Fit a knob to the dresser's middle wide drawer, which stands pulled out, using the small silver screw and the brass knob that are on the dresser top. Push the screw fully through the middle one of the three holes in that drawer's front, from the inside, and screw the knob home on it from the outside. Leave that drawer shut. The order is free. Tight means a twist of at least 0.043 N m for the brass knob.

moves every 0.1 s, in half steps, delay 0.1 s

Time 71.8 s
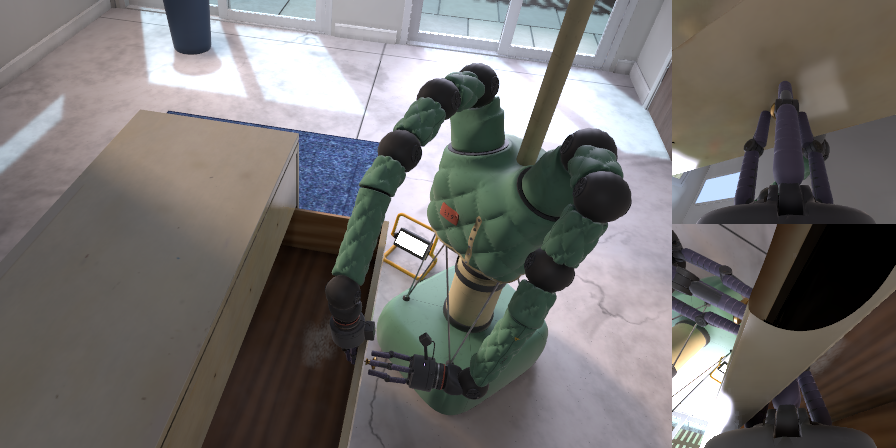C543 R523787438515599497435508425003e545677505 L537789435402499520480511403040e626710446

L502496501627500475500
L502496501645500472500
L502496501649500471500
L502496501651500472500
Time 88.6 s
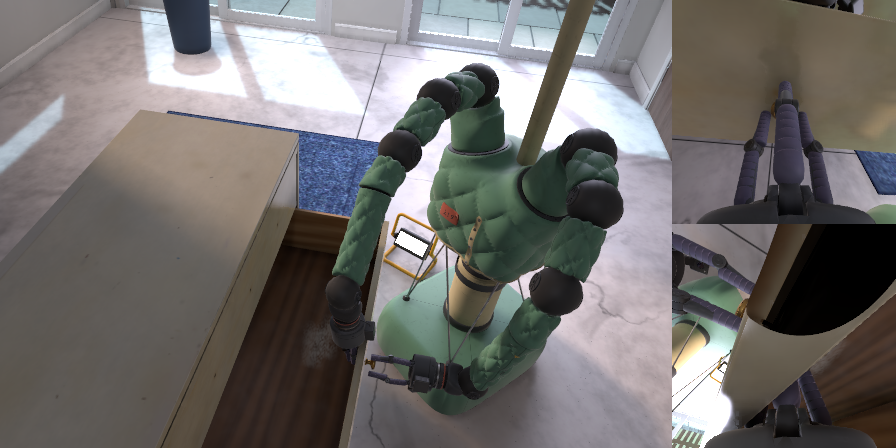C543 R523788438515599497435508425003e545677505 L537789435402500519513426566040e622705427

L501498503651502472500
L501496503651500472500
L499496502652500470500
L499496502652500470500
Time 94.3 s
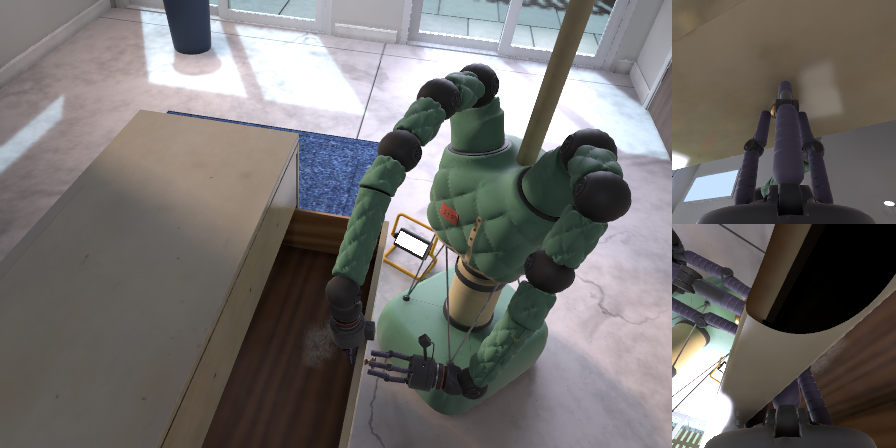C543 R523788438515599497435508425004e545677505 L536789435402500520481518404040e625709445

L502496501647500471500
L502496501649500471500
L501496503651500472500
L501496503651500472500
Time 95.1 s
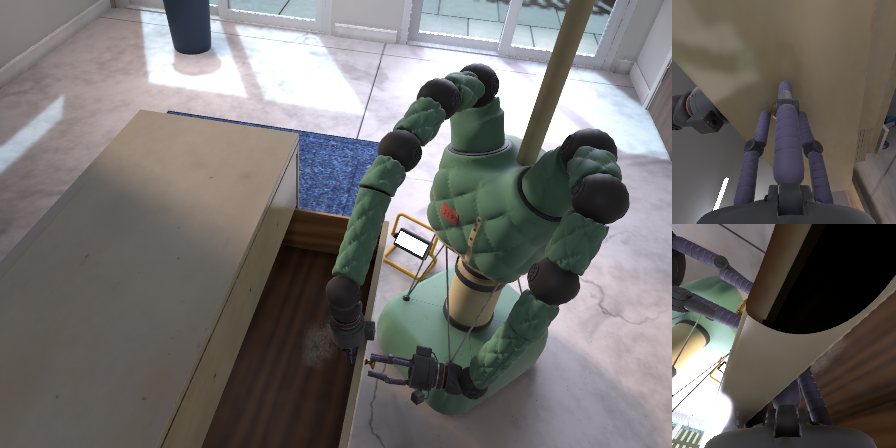C543 R523788438515599497435508425004e545677505 L537789435402499519506593536040e623706434

L499496502650502469500
L499496502650500469500
L499496502649500471500
L501496503651500472500
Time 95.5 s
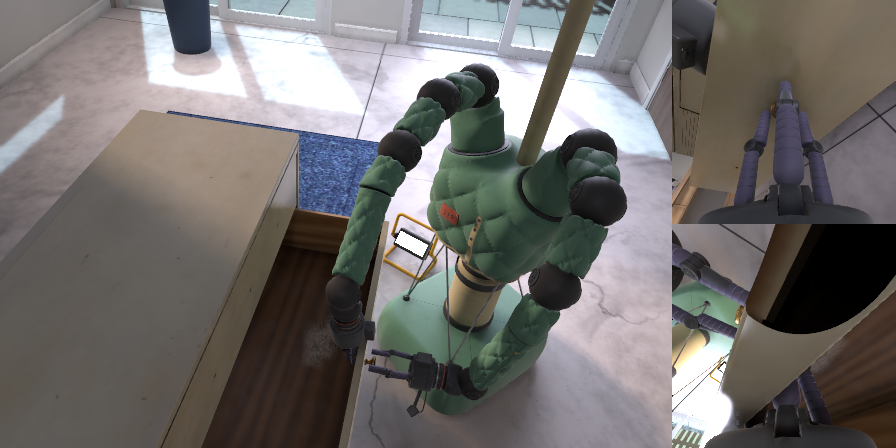C543 R523788438515599497435508425004e545677505 L537789435402500520518543588040e623706431

L501496503651500472500
L502496501651500472500
L502496501652502470500
L501496503651502472500
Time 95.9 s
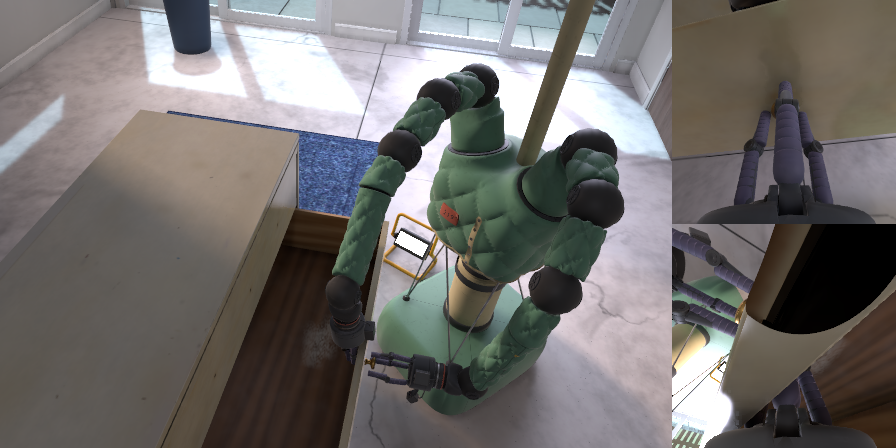C543 R523788438515599497435508425004e545677505 L537789435402499519517451585040e622705427

L499496502651502472500
L499496502651500472500
L499496502652500470500
L500496500650500469500
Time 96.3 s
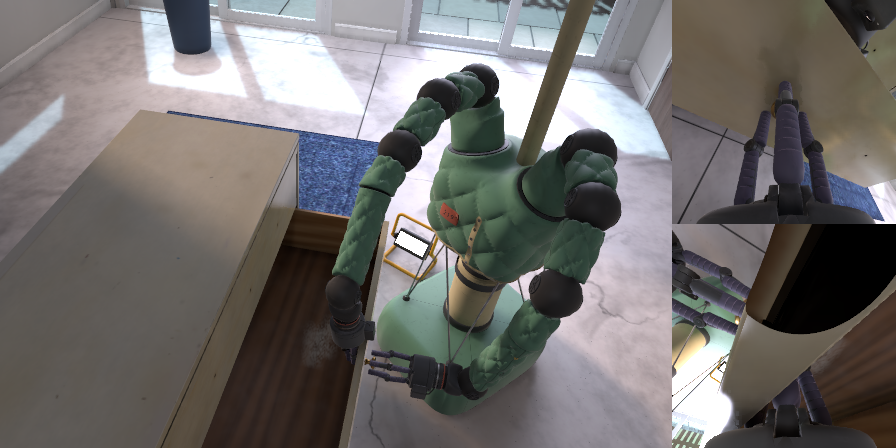C543 R523788438515599497435508425004e545677505 L537789435402499519507405529040e621705426

L501496503651502472500
L501496503651502472500
L501496503651500472500
L500496500651500472500
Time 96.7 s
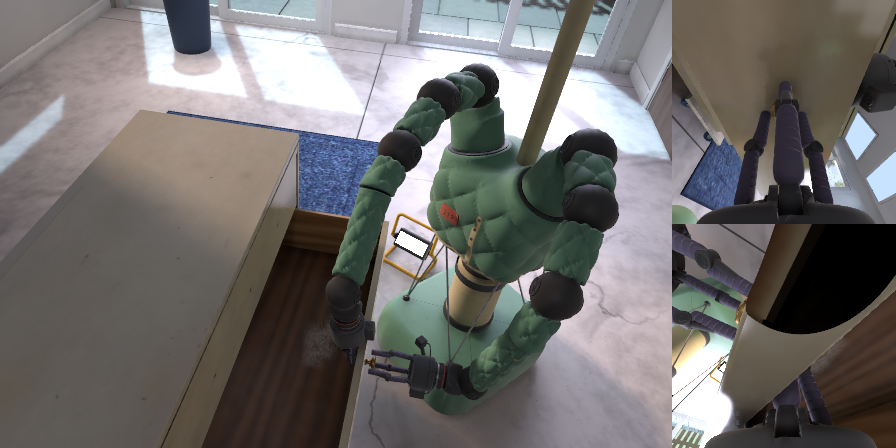C543 R523788438515599497435508425004e545677505 L537789435402499519489421440040e621705424

L499496502625500476481
L500496500580500485500
hold
L501498503513500498500
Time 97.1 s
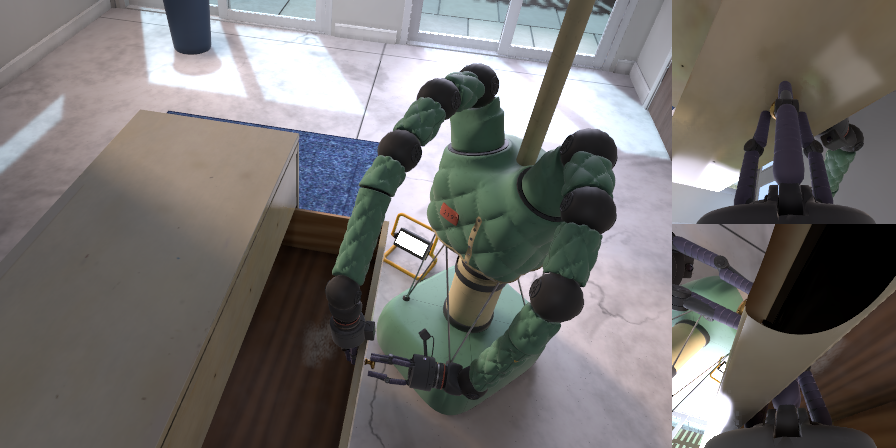C543 R523788438515599497435508425004e545677505 L537789435402499519482472406039e621705423

hold
hold
L499496502475500505500
L499496502429500511500
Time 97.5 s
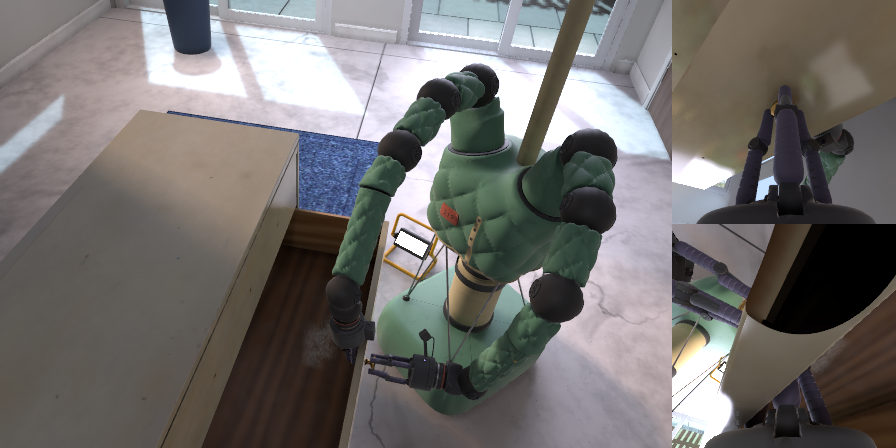C543 R523788438515599497435508425004e545677505 L537789435402499519482478404030e621705423

L499496502387500521500
L497496501362500526500
L497496501353500527500
L497496501351498529500
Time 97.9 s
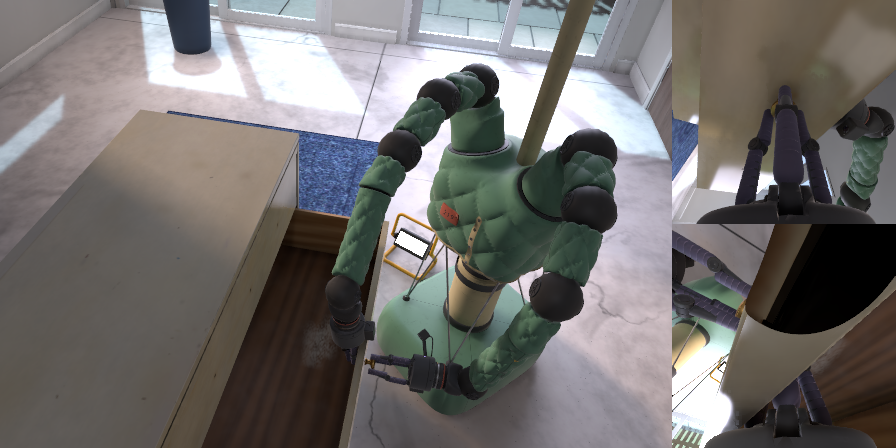C543 R523788438515599497435508425004e545677505 L537789435402499519487427433030e621705424

L497496501349498528500
L497496501348498530500
L497496501349498528500
L498496499349498528500e502502520
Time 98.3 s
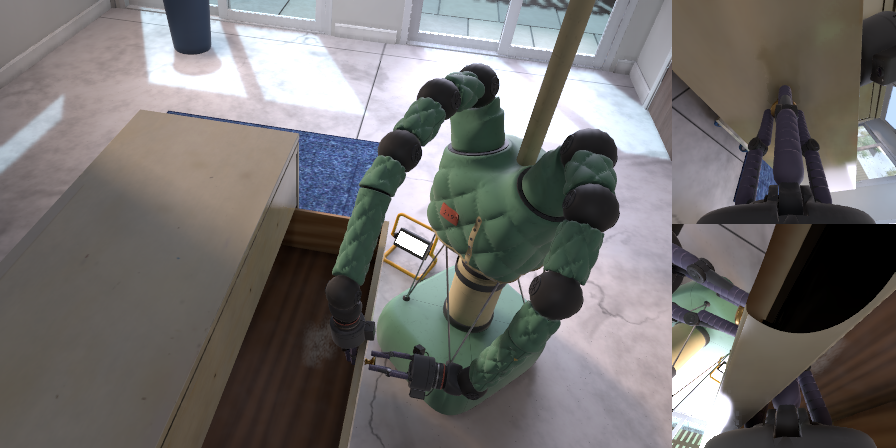C543 R523788438515599497435507425005e545677505 L537789435402499520503401510030e621705426

L498496499348498530500
L498496499348500530500
L497494501348500530500
L497494501348498530500
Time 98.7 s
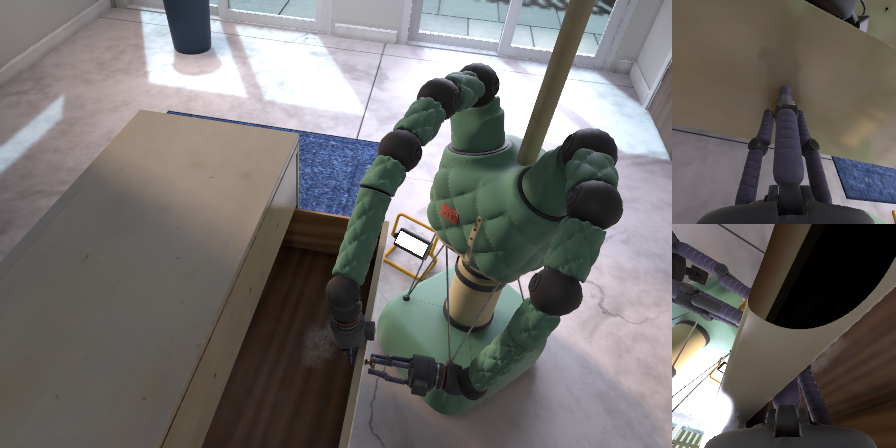C543 R523787438515599497434507425005e545677505 L537789435402499520517443580030e622705428

L497494501348498530500
L497494501348498530500
L497494501348500530500
L497494501348500530500
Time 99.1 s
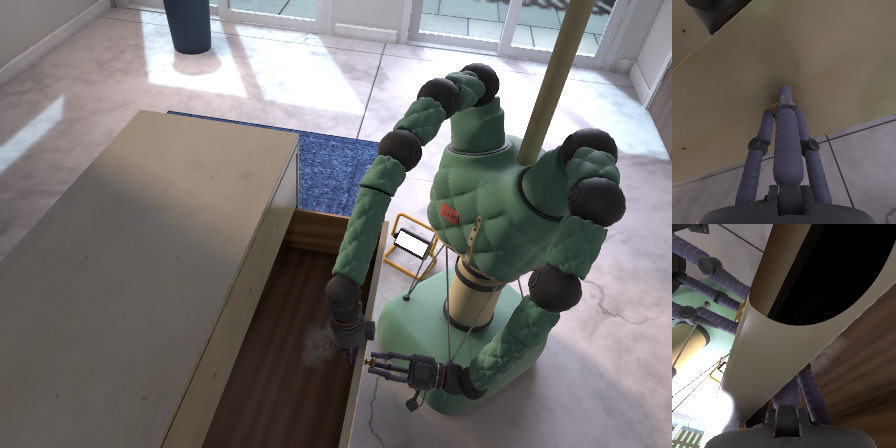C543 R523787438515599497434507425005e545676505 L537789435402500519519514597030e622705430

L497494501348500530500
L499494502348500530500
L499494502348500530500
L499494502348500530500e504514533
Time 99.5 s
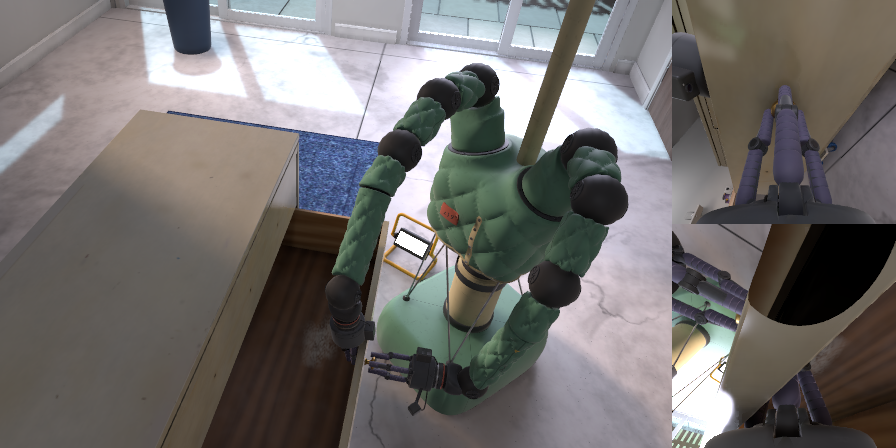C543 R523787438515599497434508425005e545676505 L537789435402500519509589544030e623706434

L499494504348502530500
L499494504348502530500
L499496504348502530500
L499496504348500530500
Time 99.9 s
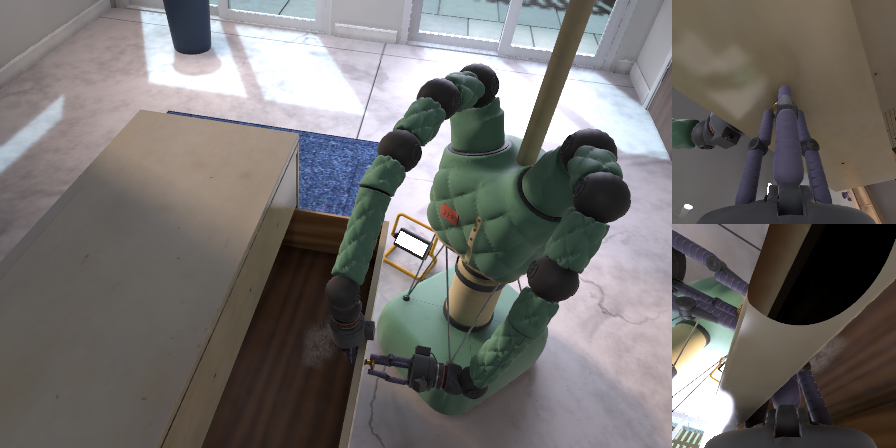C543 R523787438515599497434508425005e545676505 L536789435402500519495596473030e624707438

L499496504348500530500
L499496504349500528500
L499496502373500523500
L499496502418500514500
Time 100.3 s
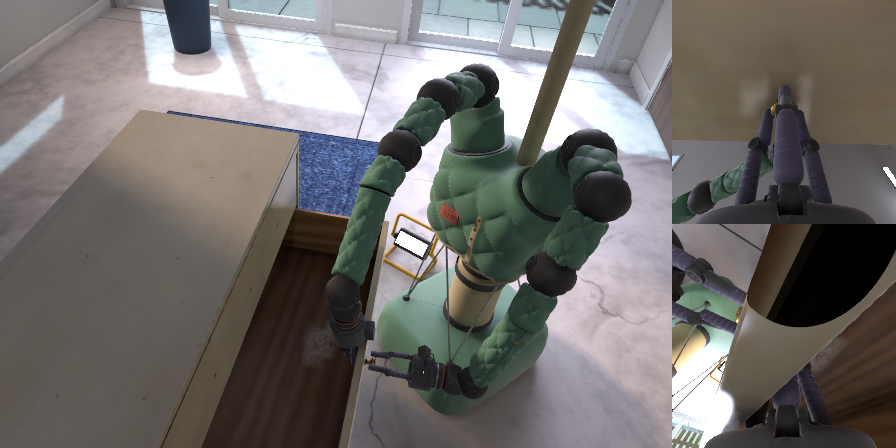C543 R523787438515599497435508425005e545677505 L536789435402499519482542411030e625709443

hold
L499496502487500502500
hold
hold
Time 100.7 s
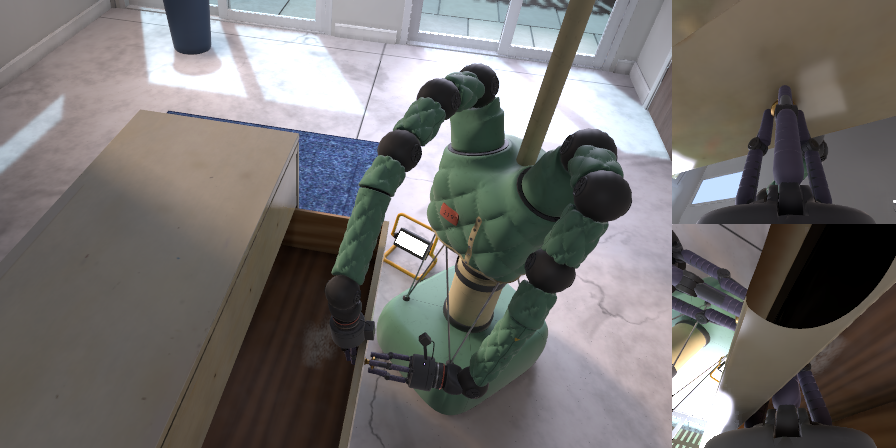C543 R523787438515599497435508425005e545677505 L536789435402500519481507402030e626709446

L499496502500500500510
hold
hold
hold
hold
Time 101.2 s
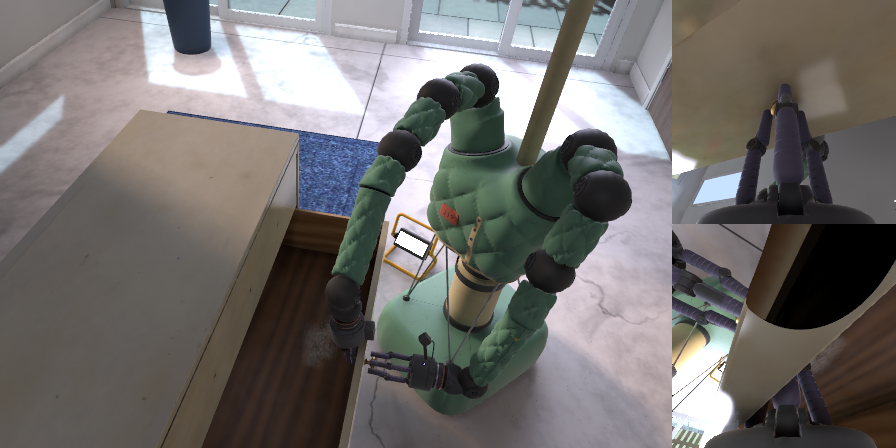C543 R523787438515599497435508425005e545677505 L536789435402500519481507402040e626709446

L499498502
L499498502507500498500
L499498502547500492500
L501496503591500483500
L501496503627500477500
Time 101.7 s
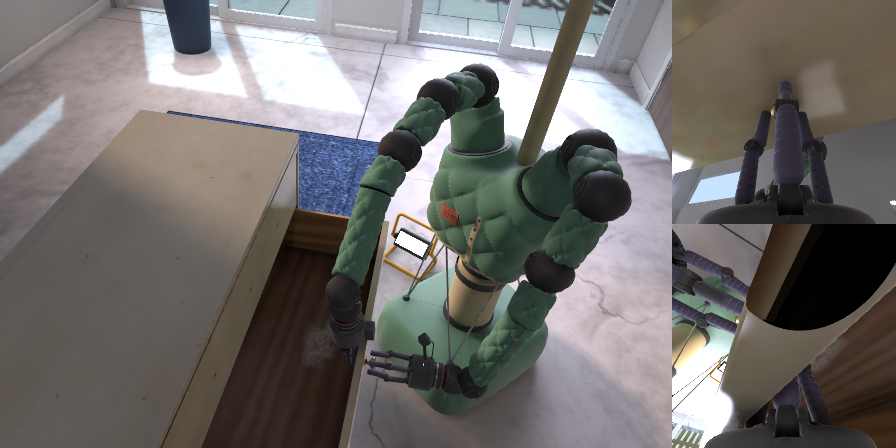C543 R523787438515599497435508425005e545677505 L536789435402500519481519404040e625709444

L502496501642500473500
L502496501649500471500
L502496501651502472500
L502494501651502472500
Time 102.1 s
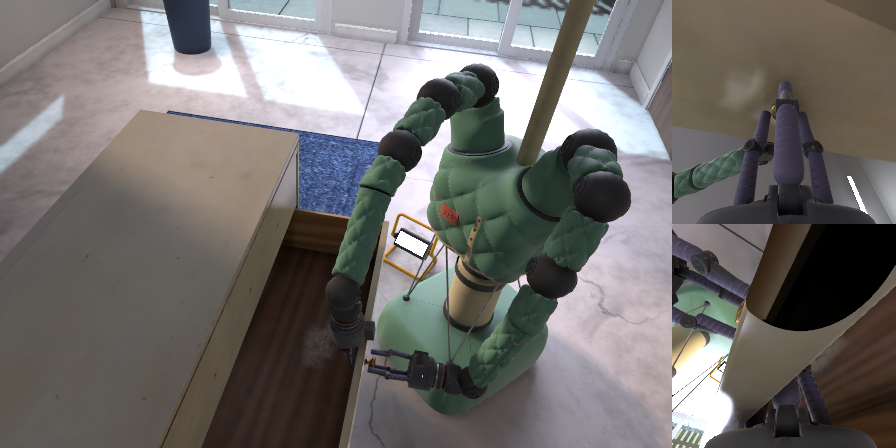C543 R523787438515599497435508425005e545677505 L536789435402500519489583446040e624707439

L502496501651502472500
L501496503651500472500
L501496503650500469500
L501496503650500469500
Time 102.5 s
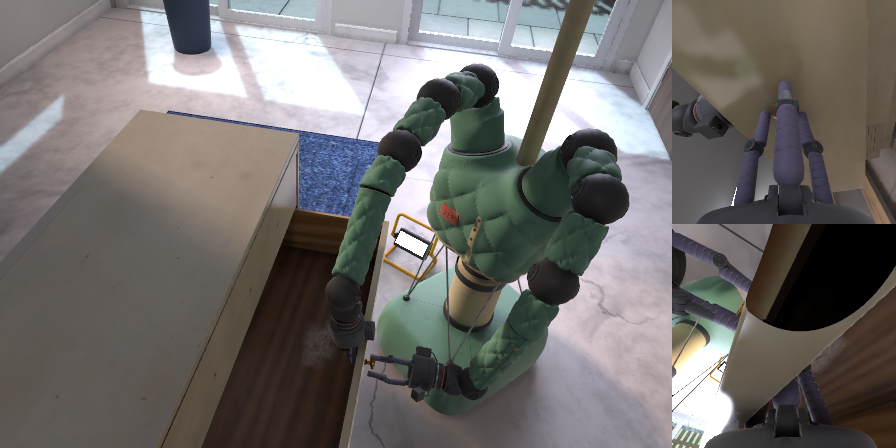C543 R523787438515599497435508425005e545677505 L536789435402499519502599516040e623707435

L499496502649502471500
L499496502651500472500
L499496502651500472500
L500496500651500472500
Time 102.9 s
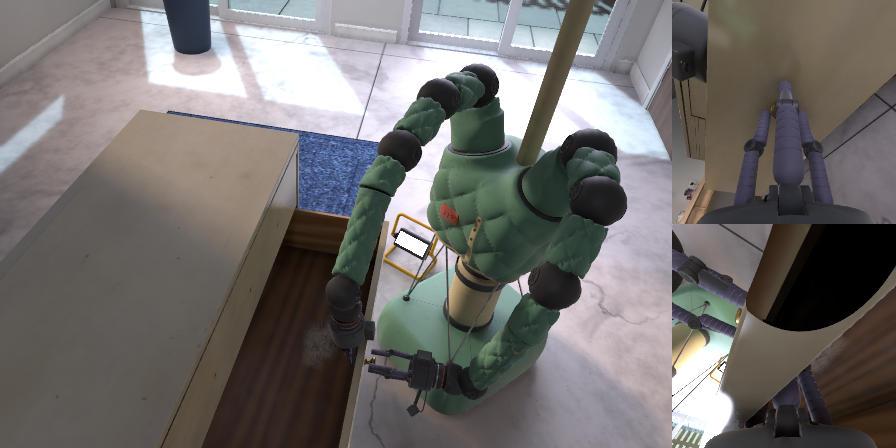C543 R523787438515599497435508425005e545677505 L536789435402500519516552584040e623706431

L501496503651502472500
L502496501651502472500
L502496501652502470500
L501496503650500469500
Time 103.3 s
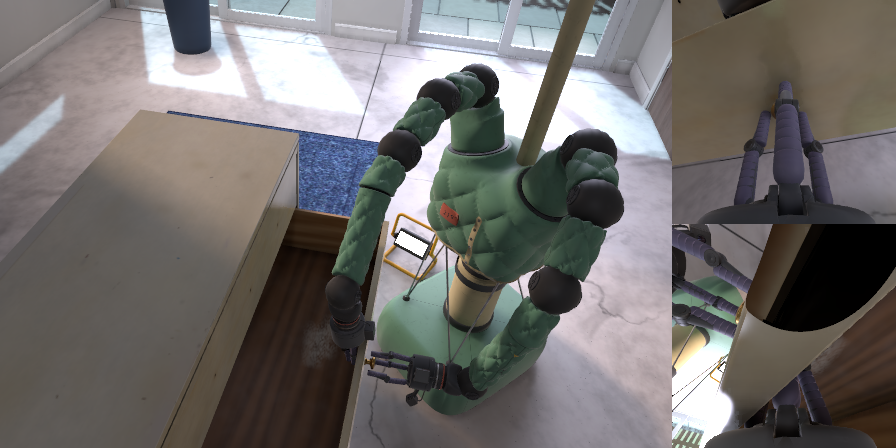C543 R523787438515599497435508425005e545677505 L537789435402499519518460590040e622705428

L499496502650500469500
L499496502649500471500
L499496502651500472500
L501496503651500472500
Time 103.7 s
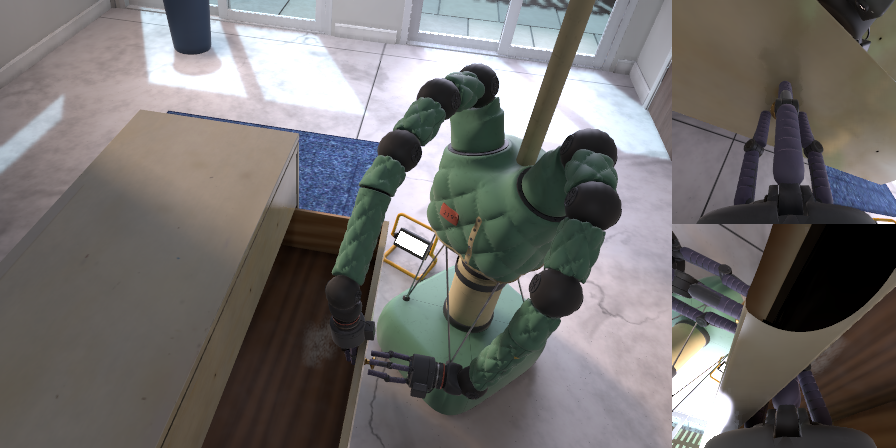C543 R523788438515599497435508425005e545677505 L536789435402500519506405529040e621705425

L502496501651500472500
L501498503651502472500
L500496500651502472500
L500496500651502472500
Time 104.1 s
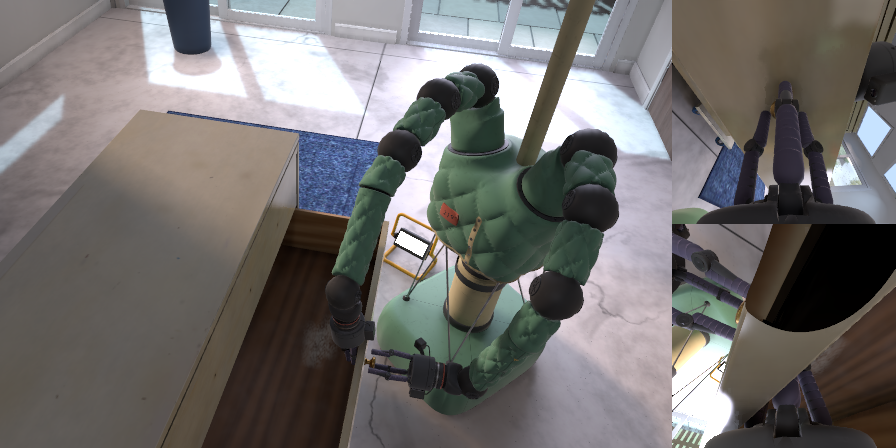C543 R523788438515599497435508425005e545677505 L537789435402500519492410457040e621705424

L501496503643500471481
L499496502605500480500
hold
hold
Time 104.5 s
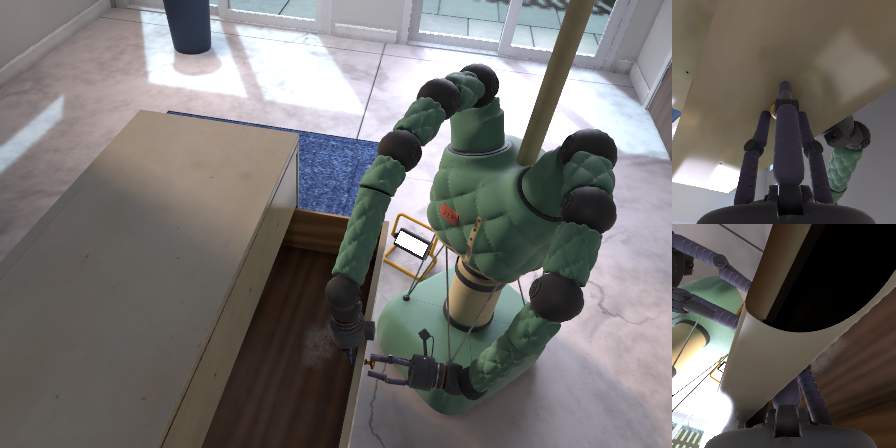C543 R523788438515599497435508425005e545677505 L537789435402500519482472406040e620705423

L501496503507500498500
hold
L501496503493500502500
L499496502453500508500
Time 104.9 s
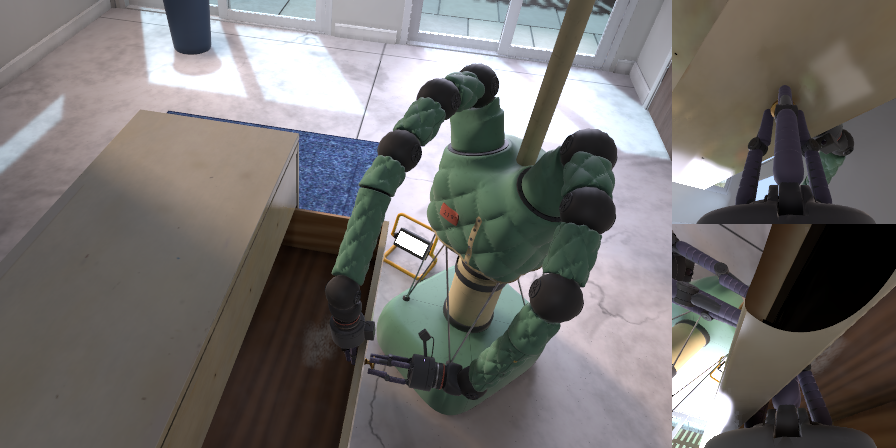C543 R523788438515599497435508425005e545677505 L536789435402500519481478404030e620705423

L499496502409500517500
L499496502371500524500
L499496502355500528500
L497496501351498529500
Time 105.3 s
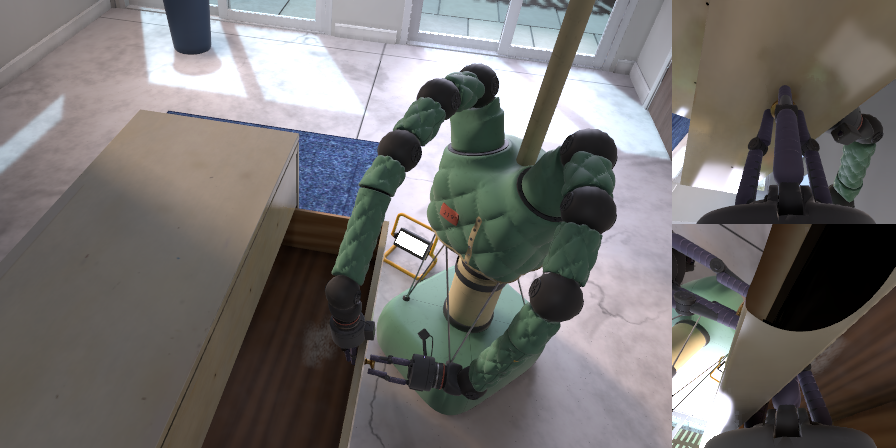C543 R523787438515599497435508425006e545677505 L536789435402499520486434426030e621705424

L497496501349498528500
L498496499349498528500
L498496499349498528500
L498496499348498530500e502504520
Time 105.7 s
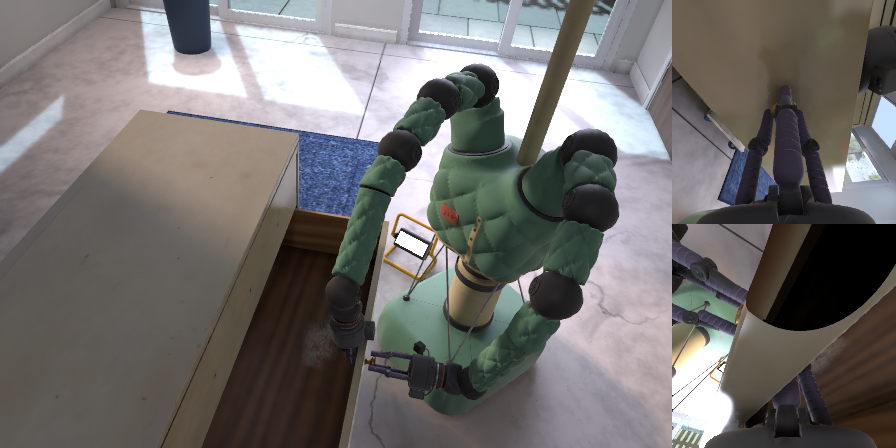C543 R523787438515599497435507425006e545677505 L536789435402500520500400499030e621705425

L498496499348498530500
L498496499348498530500
L498496499348498530500
L498496499348498530500
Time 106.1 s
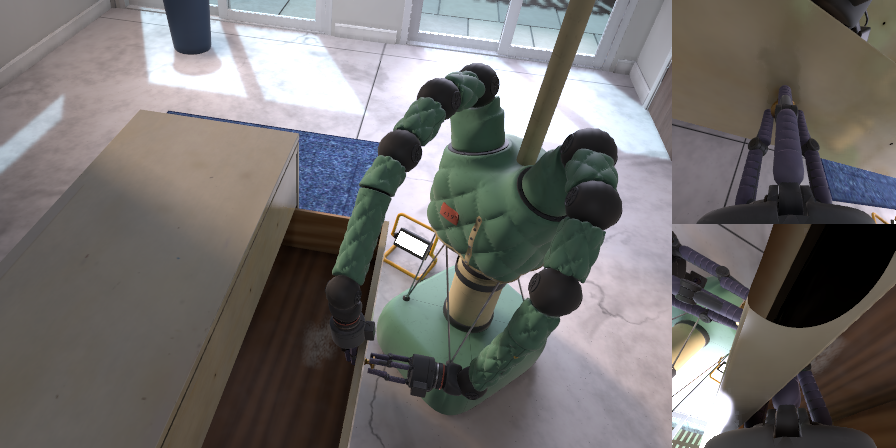C543 R523787438515599497435507425006e545676505 L536789435402500520514426566030e621705427

L497494501348498530500
L499494502348498530500
L499494502348500530500
L499494502348500530500
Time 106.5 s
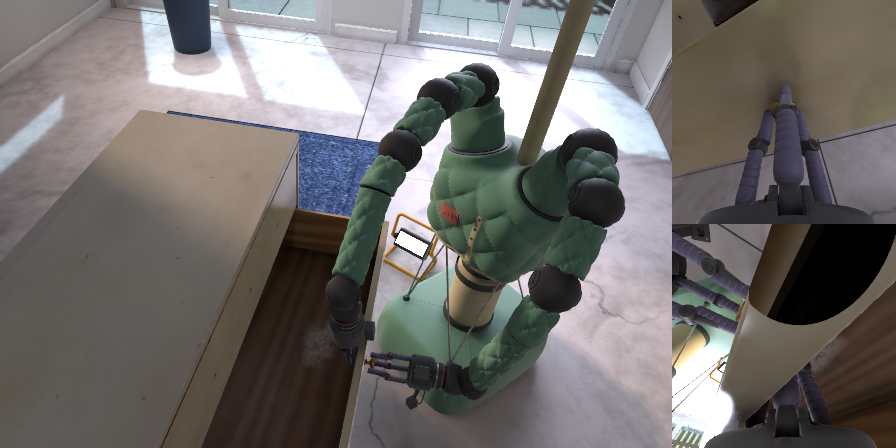C543 R523787438515599497434507425006e545676505 L536789435402500519519514597030e622705431

L499494502348500530500
L499494502350500531500
L499494502350500531500
L499494502350502531500e504514533
